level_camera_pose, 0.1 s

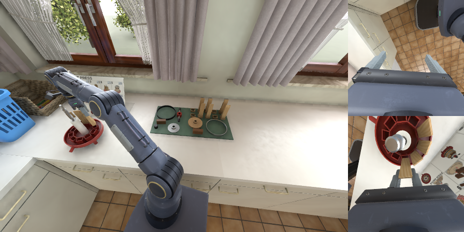R -508 473 483, 1 100 0, -51 0 86, 27. L -503 278 -106, 1 100 0, 86 -1 -51, 110. Base. Head -74 46. Camera 662, 0 72 69, 100 0 0
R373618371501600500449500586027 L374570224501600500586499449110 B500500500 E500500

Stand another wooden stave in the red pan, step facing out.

R372620370500600500449500586001
